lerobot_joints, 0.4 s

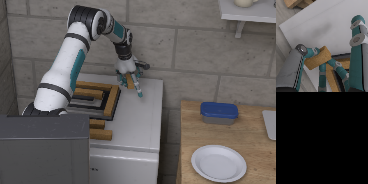R joints 23 51 75 -7 39 -112, 710 -295 936, 20 -17 -96, -6 98 -19, 28, tips 0 -23 146, 99 -32 141, 11 18 146, -11 18 146, -99 -32 141. Torso joints 731. Base. Camera -1001 -148 2016, 83 -9 -55, -8 -100 5
{"j1.pos": 22.8, "j2.pos": 51.2, "j3.pos": 75.4, "j4.pos": -7.4, "j5.pos": 38.7, "j6.pos": -111.9, "grip.pos": 17, "thumb_x.pos": 0.0, "thumb_y.pos": -22.7, "thumb_z.pos": 146.3, "index_x.pos": 98.6, "index_y.pos": -32.2, "index_z.pos": 140.6, "middle_x.pos": 11.4, "middle_y.pos": 18.0, "middle_z.pos": 146.0, "ring_x.pos": -11.3, "ring_y.pos": 18.1, "ring_z.pos": 146.0, "little_x.pos": -98.5, "little_y.pos": -32.1, "little_z.pos": 140.9, "t1.pos": 730.8, "forward.pos": 0.0, "left.pos": 0.0, "turn_left.pos": 0.0}

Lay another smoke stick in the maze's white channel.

{"j1.pos": 20.0, "j2.pos": 38.0, "j3.pos": 98.6, "j4.pos": 0.3, "j5.pos": 20.6, "j6.pos": -107.3, "grip.pos": 8, "thumb_x.pos": 0.0, "thumb_y.pos": -5.7, "thumb_z.pos": 137.2, "index_x.pos": 93.1, "index_y.pos": -30.6, "index_z.pos": 143.4, "middle_x.pos": 9.5, "middle_y.pos": 3.9, "middle_z.pos": 139.2, "ring_x.pos": -9.2, "ring_y.pos": 5.2, "ring_z.pos": 140.0, "little_x.pos": -91.0, "little_y.pos": -29.8, "little_z.pos": 144.5, "t1.pos": 730.8, "forward.pos": -0.1, "left.pos": 0.0, "turn_left.pos": 0.0}
